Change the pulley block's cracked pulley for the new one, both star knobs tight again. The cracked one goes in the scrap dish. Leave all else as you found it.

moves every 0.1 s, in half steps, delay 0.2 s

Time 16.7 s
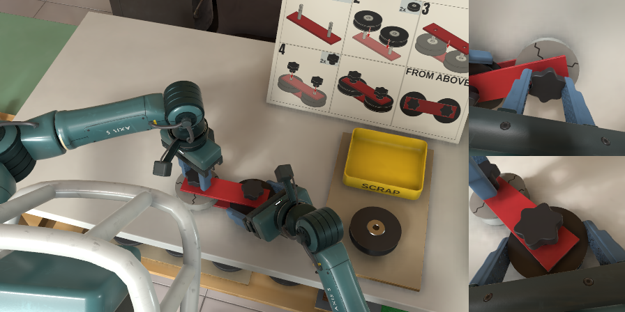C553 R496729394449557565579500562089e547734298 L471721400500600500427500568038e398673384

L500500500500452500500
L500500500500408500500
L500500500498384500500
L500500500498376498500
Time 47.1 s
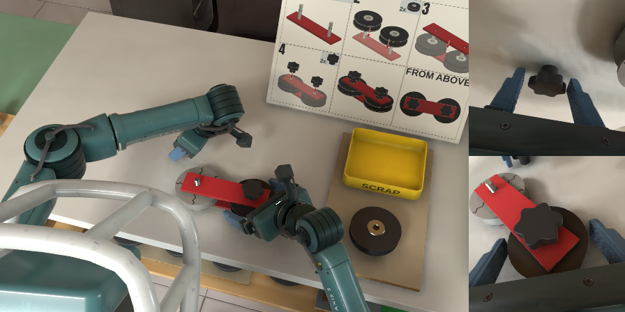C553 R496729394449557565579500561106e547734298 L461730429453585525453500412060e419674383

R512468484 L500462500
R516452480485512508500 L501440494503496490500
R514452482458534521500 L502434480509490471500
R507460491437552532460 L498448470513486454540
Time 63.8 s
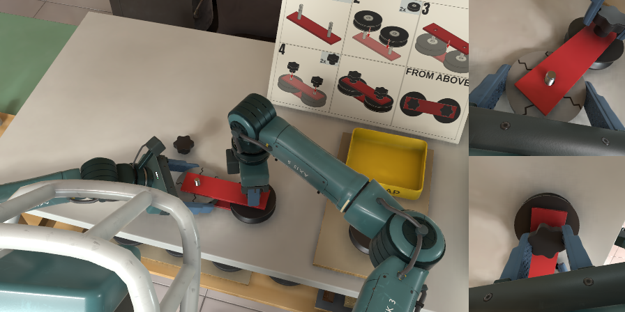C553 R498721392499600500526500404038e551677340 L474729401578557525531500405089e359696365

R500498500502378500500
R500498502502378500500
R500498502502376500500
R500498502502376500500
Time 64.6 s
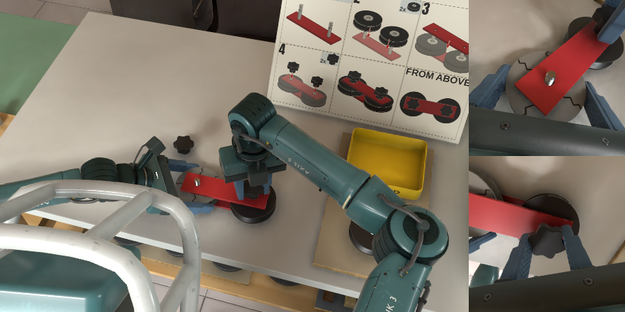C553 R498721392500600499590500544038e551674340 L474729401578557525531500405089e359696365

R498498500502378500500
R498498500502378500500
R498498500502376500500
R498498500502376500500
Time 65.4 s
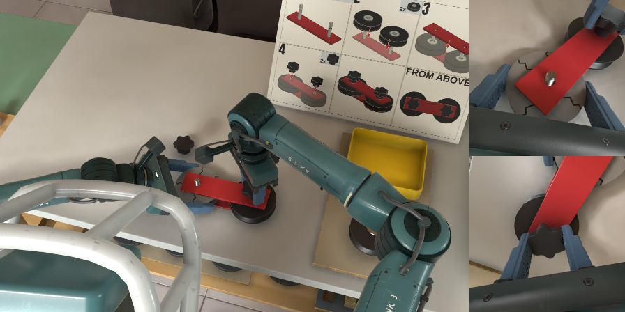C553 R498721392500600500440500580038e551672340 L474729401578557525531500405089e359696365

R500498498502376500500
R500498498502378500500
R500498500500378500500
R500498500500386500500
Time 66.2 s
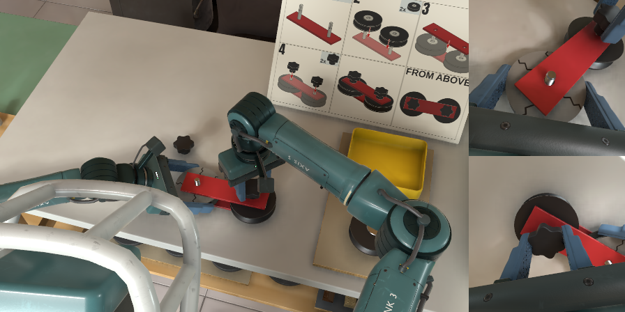C553 R498721392500600499412500453038e551671340 L474729401578557525531500405089e359696365

R500498500502500500513
hold
hold
hold
R500502500498526502500
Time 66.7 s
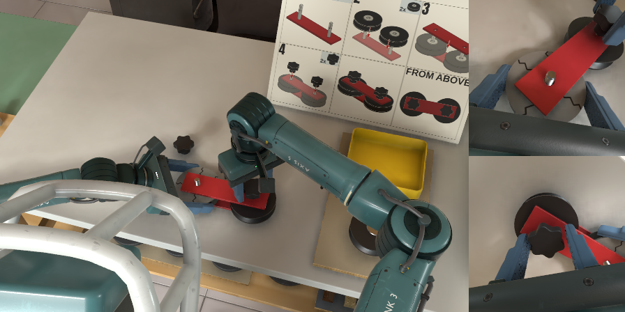C553 R498720392500600500412500453051e552671340 L474729401578557525531500405089e359696365

R500502498498572502500
R500500500500608500500
R500500500500620500500
R500500500500622500500
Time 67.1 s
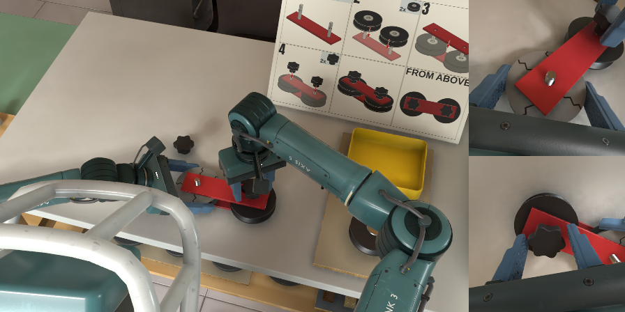C553 R498721392499600500401499484051e552671340 L474729401578557525531500405089e359696365

R500500500498622500500
R500498500498624502500
R500500500500622502500
R500500498500624500500
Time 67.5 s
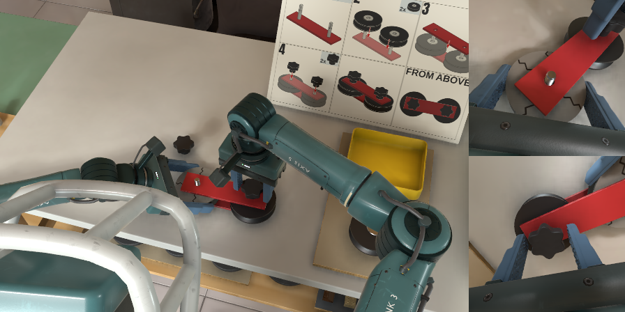C553 R498721392500600500424500565051e551672340 L474729401578557525531500405089e359696365

R500500500498624500500
R500500500498622500500
R500502500500622500500
R500500498500622500500
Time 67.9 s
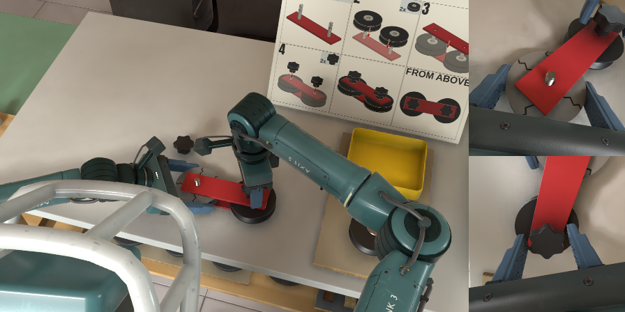C553 R498720392500600500502500600051e551672340 L474729401578557525531500405089e359696365

R500500500500622502500
R500500500500622500500
R500500500500622500500
R500500500500620500500
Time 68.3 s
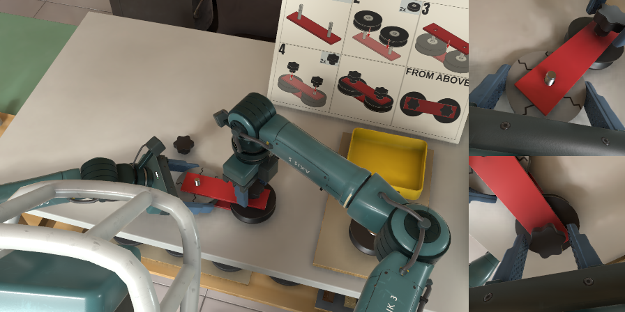C553 R498721392499600500578500562051e551673340 L474729401578557525531500405089e359696365

R500500500500624502500
R500500500498624502500
R500500500498622500500
R500500500498622500500
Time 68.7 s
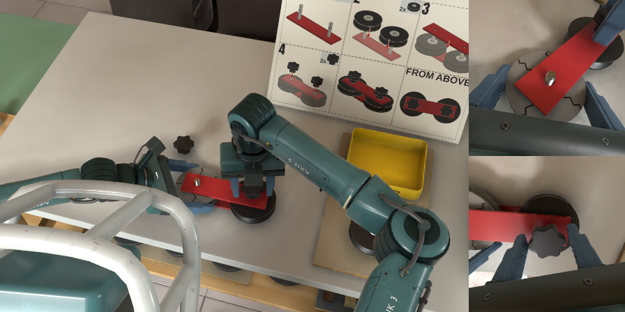C553 R498721392499600500598501480051e552674340 L474729401578557525531500405089e359696365

R500500500500624500500
R500500500500624500500e500514498
R500500500498622500500
R500500500498596500483
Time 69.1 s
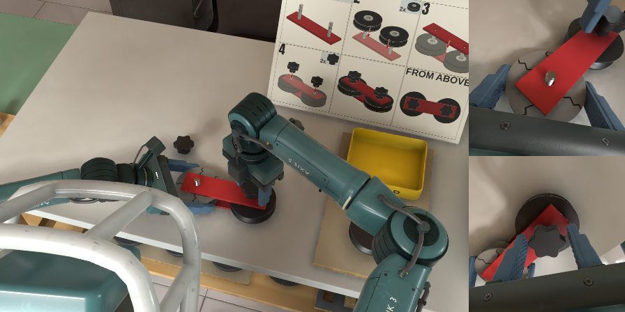C553 R498721392500600500547500412051e551676340 L474729401578557525531500405089e359696365

R500500500500550500500
hold
hold
hold
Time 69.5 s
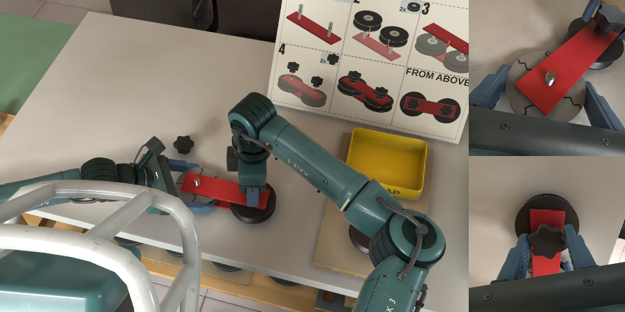C553 R498721392500600500494500400039e551677340 L474729401578557525531500405089e359696365

R500500500500500500494
R500500500500474500500
R500500500500426500500
R500500500500392500500
R500500500502380500500
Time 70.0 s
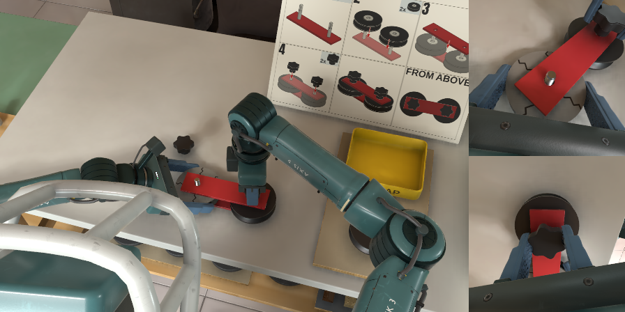C553 R498721392500600500507500400038e551677340 L474729401578557525531500405089e359696365

R500500500502378500500
R500500500502376500500
R500500500502378500500
R500500500502378500500
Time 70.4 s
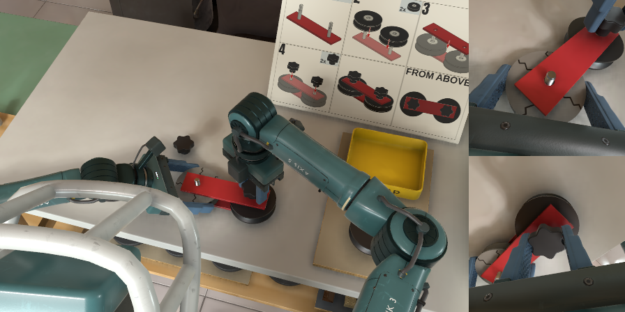C553 R498721392500600499580500440038e551675340 L474729401578557525531500405089e359696365

R500500500502378500500
R500500500502376500500
R500500500502376500500
R500500500502376500500
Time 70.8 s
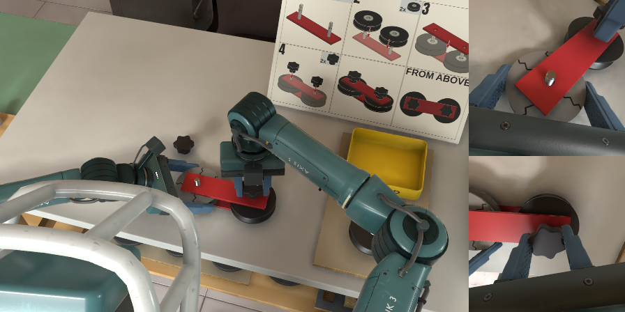C553 R498721392500600499597500523038e551674340 L474729401578557525531500405089e359696365

R500500500502376500500
R500500500500378500500
R500500500500378500500
R500500500502378500500
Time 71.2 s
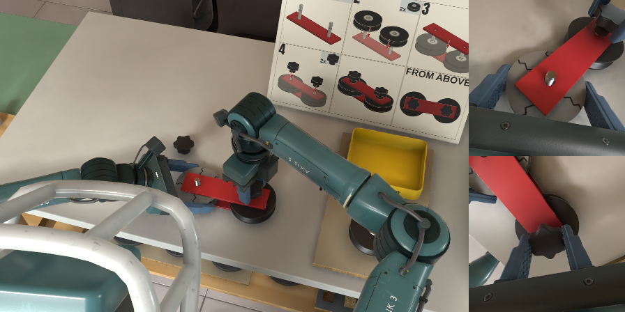C553 R498720392500600500544500590038e551673340 L474729401578557525531500405089e359696365

R500500500502378500500
R500500500502378500500
R500500500502378500500
R500500500502378500500
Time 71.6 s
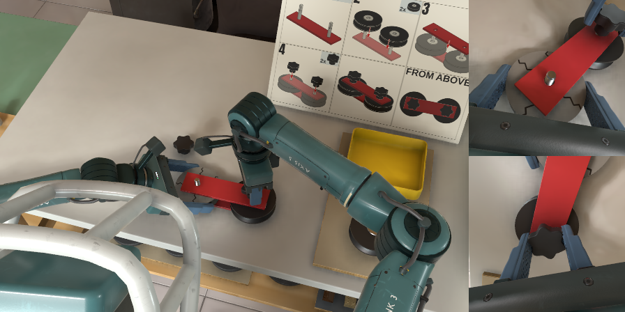C553 R498720392500600499460500591038e551672340 L474729401578557525531500405089e359696365

R500500500502378500500
R500500500502376500500
R500500500502378500500
R500500500502376500500
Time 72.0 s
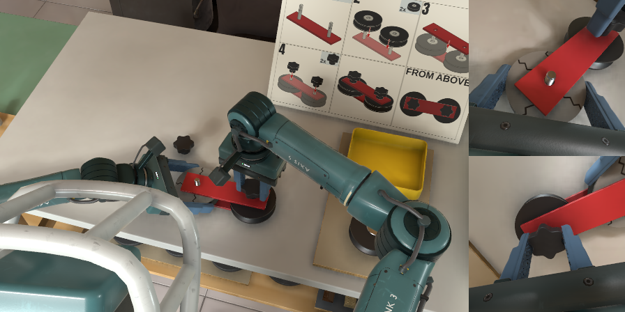C553 R498720392500600499404500528038e551671340 L474729401578557525531500405089e359696365

R500500500502402502500
R500500500502450502500
hold
R500500500500498500500
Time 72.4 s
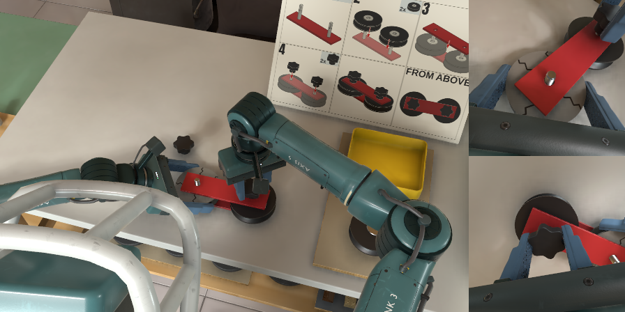C553 R498720392500600500411500455038e552671340 L474729401578557525531500405089e359696365

hold
hold
R500500500500500500513
hold
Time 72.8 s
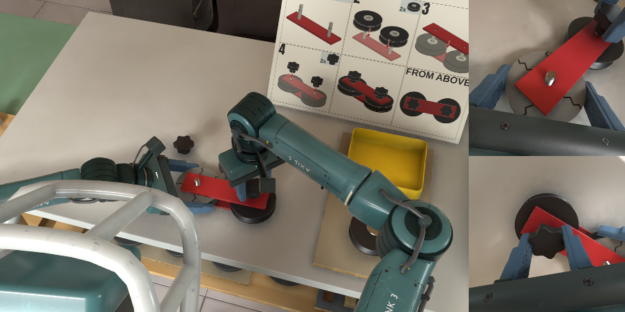C553 R498720392500600500412500453038e552671340 L474729401578557525531500405089e359696365

hold
hold
R500500500500528500500
R500500500500574502500
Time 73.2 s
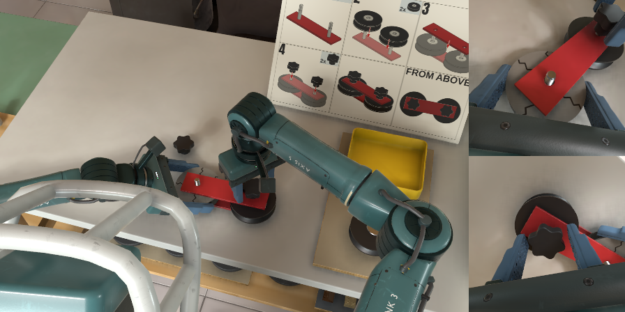C553 R498720392500600500412500453051e552671340 L474729401578557525531500405089e359696365

R500500500500608502500
R500500500500620500500
R500498500498622500500
R500498500498622502500
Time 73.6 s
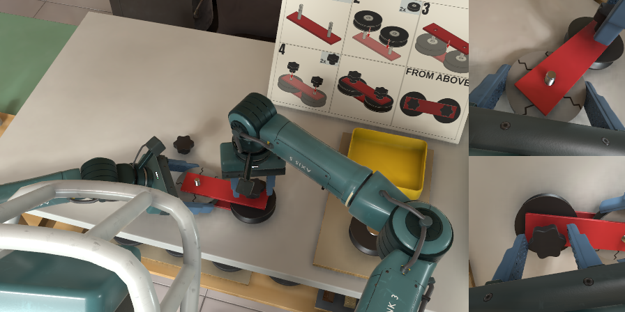C553 R498720392500600500401500517051e552671340 L474729401578557525531500405089e359696365

R500500500500622502500
R500500500500620500500
R500500500498622500500
R500500500498624500500
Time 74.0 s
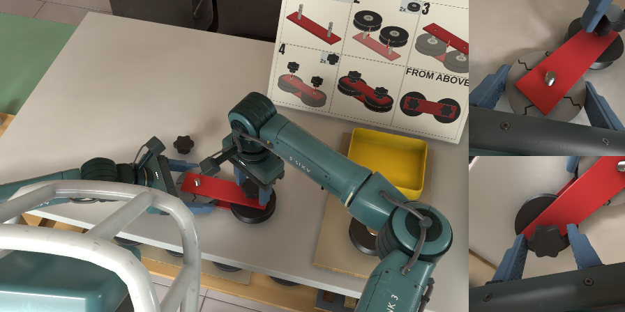C553 R498720392500600500449500586051e552672340 L474729401578557525531500405089e359696365

R500502500500622500500
R500500500500622500500
R500500500500622502500
R500500500500622502500
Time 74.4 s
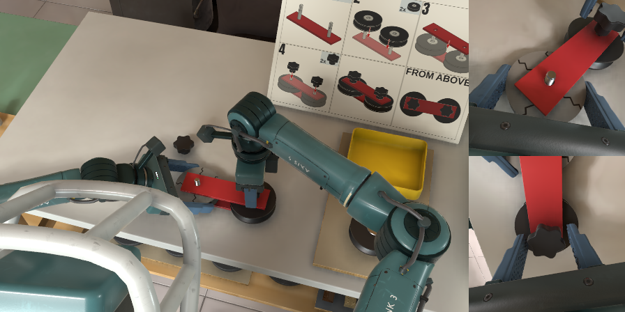C553 R498720392500600500534500594051e551672340 L474729401578557525531500405089e359696365

R500500500500620500500
R500500500498622500500
R500500500498624500500
R500500500500622500500
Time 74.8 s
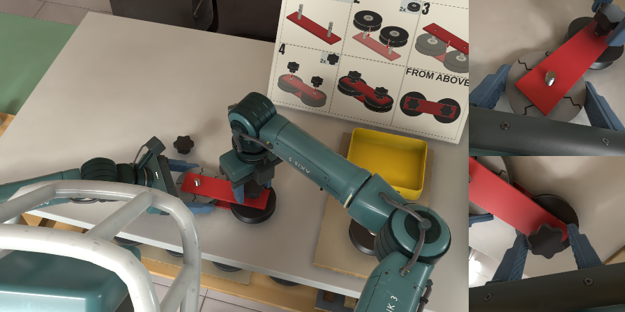C553 R498720392500600500594500534051e551673340 L474729401578557525531500405089e359696365

R500500500500622500500
R500500498500622500500
R500500500500622500500
R500500500500622502500
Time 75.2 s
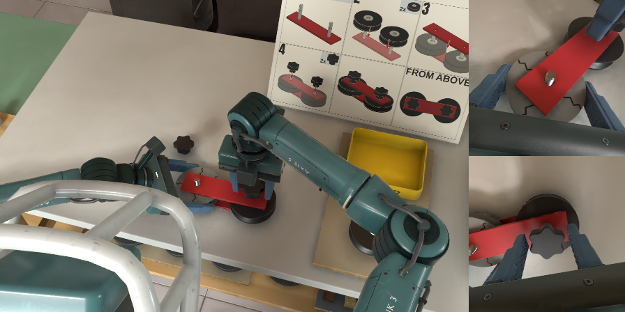C553 R498720392500600500586500450051e551674340 L474729401578557525531500405089e359696365

R500500500498622502500
R500500500498622500500
R498500500500596500483
R500500500500550500500
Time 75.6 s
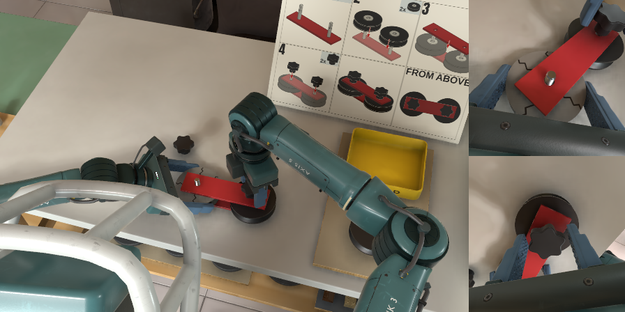C553 R498720392500600500518500402051e551675340 L474729401578557525531500405089e359696365

hold
R500500500
R500500500500500500500
hold
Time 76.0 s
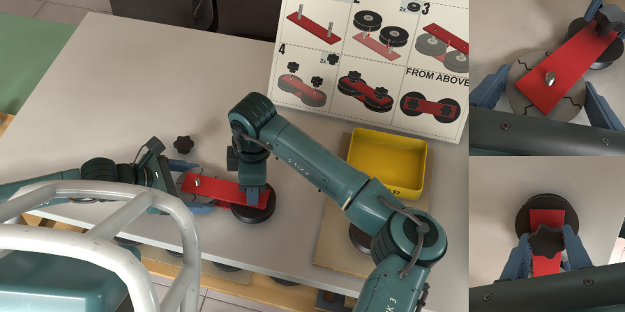C553 R498720392500600500495500400039e551676340 L474729401578557525531500405089e359696365

R500500500500474500494
R500500500500428500500
R500500500500392500500
R500500500502380500500
R500500500502376500500
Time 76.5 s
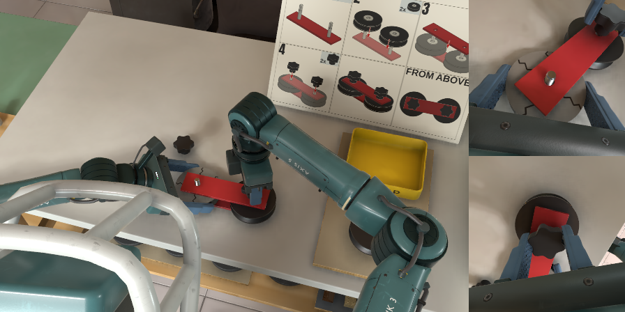C553 R498720392500600500538500407039e551675340 L474729401578557525531500405089e359696365

R500500500502378500500
R500500500502376500500
R500500500502378500500
R500500500502378500500
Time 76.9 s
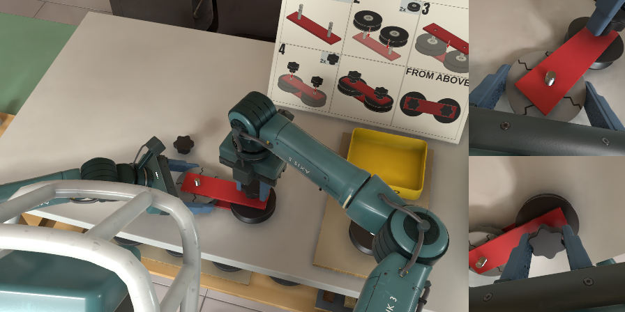C553 R498720392500600499595500470039e551674340 L474729401578557525531500405089e359696365

R500500500502376500500
R500500500502376500500
R500500500502376500500
R500500500502380500500
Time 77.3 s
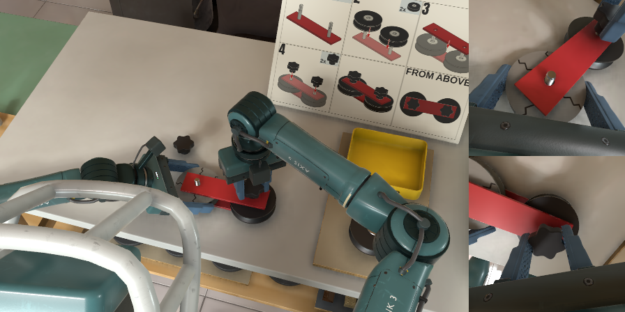C553 R498720392500600500584500554039e551673340 L474729401578557525531500405089e359696365

R500500500502378500500
R500500500500378500500
R500500500502376498500
R500500500502378498500
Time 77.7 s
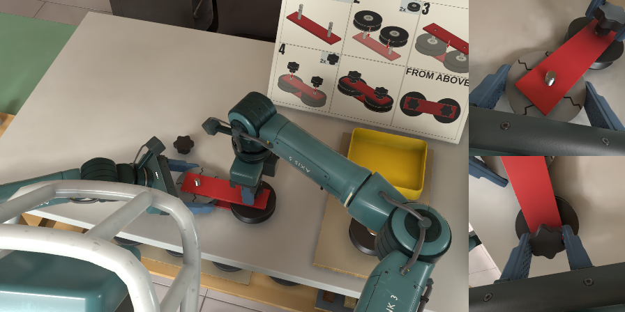C553 R498720392499600500513501599038e552672340 L474729401578557525531500405089e359696365

R500500500502378500500
R500500500502378500500
R500500500502376500500
R500500500502404500500
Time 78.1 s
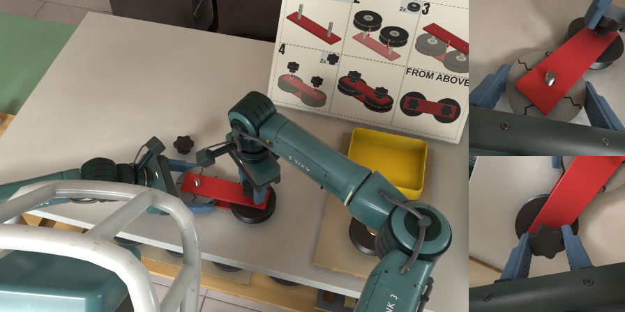C553 R498720392500600499432500573038e552671340 L474729401578557525531500405089e359696365

R500500500502450500500
hold
R500500502500498500500
hold
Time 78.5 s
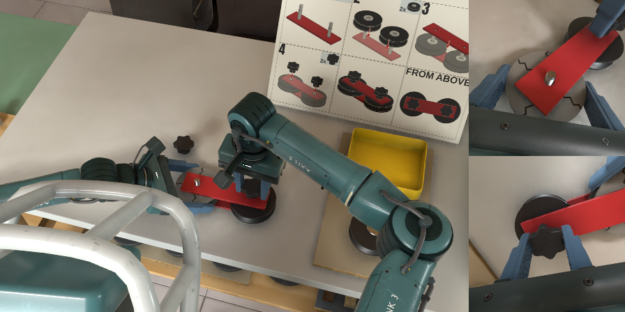C553 R498720392500600500407500538038e552671340 L474729401578557525531500405089e359696365

hold
R500496500
R500492500
R500488500
R500488500
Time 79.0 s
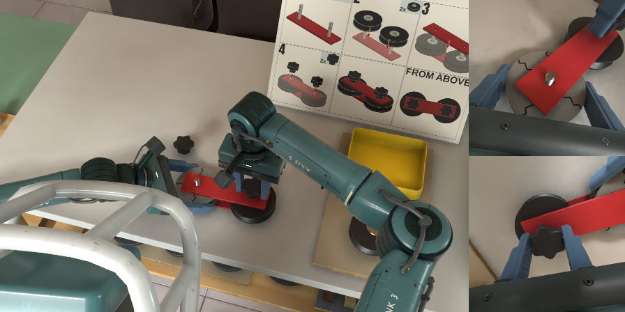C553 R498720392500600500407500537038e552671340 L474729401578557525531500405089e359696365

hold
hold
hold
R502484502500504500500
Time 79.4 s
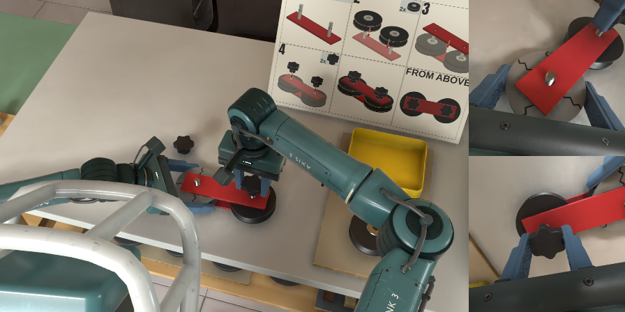C553 R498718392500600500407500537038e552670340 L474729401578557525531500405089e359696365

R507472505500514500500
R524474519500544500500
R541490535498576500500
R549500542498594500500
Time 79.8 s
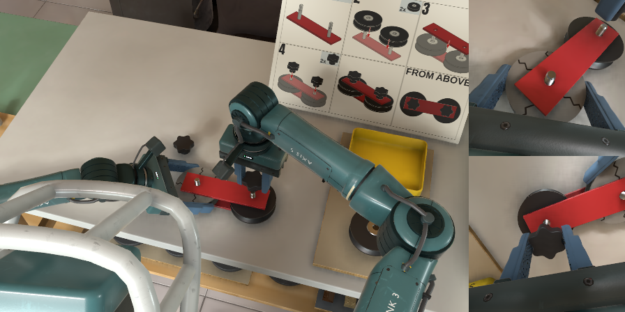C553 R500714394500600500413500550038e552668340 L474729401578557525531500405089e359696365

R552502544500598500500
R552504544502596500500
R552508544502598500500
R547524541500592500500
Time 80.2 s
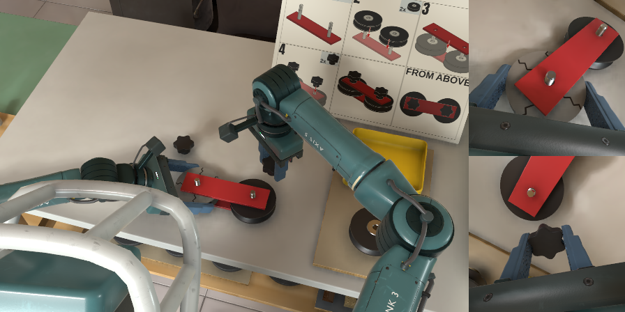C553 R511714403499600500465500594038e551668341 L474729401578557525531500405089e359696365

R543542537500582500500
R527568525500554500500
R511578509502522500500
R500560500
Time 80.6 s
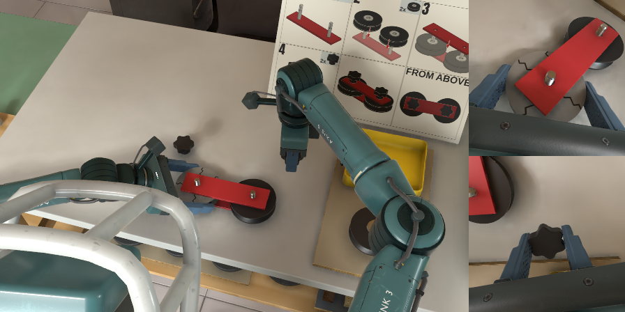C553 R519723410499600499521501598038e549671342 L474729401578557525531500405089e359696365

R500528500500500500500
hold
R500502500
hold
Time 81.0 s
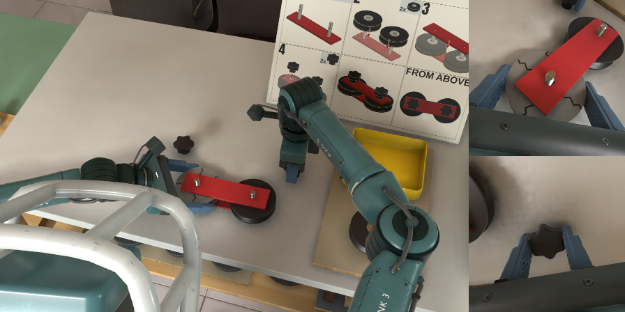C553 R519731411500600500522500597038e548675342 L474729401578557525531500405089e359696365

hold
R500500500500500500522 L500498500500500500517
hold
hold
hold
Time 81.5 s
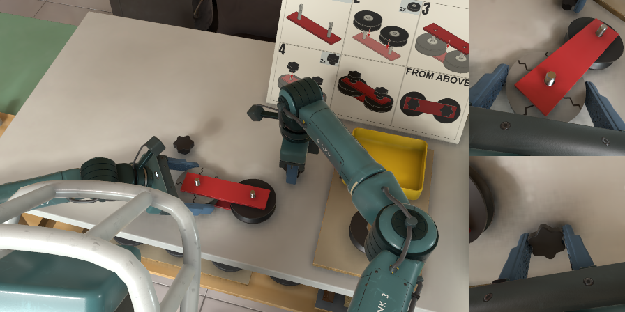C553 R519731411500600500522500597050e548675342 L474729401578557525531500405104e359696365

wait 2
R500496498 L498498500
R500472498 L487478495
R500446498502504502500 L479456492500502502500
R502428484515520508500 L495444489500520514500
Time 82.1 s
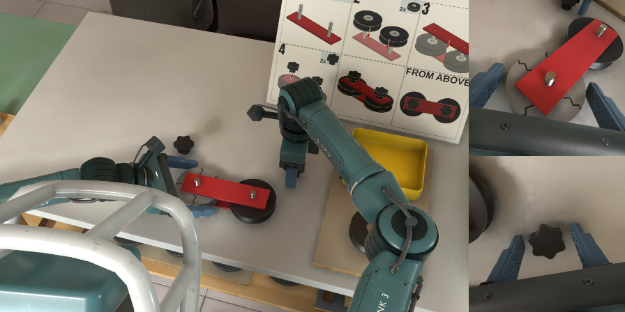C553 R519730410500600500522500597060e549674342 L474729401578557525531500405106e358695365

R504428463526538519540 L522444485501542526464
R510442448536554532540 L548450484500560530500
R509460441539562542540 L557460485500566530500
R509472437536564550540 L551470488499560522500
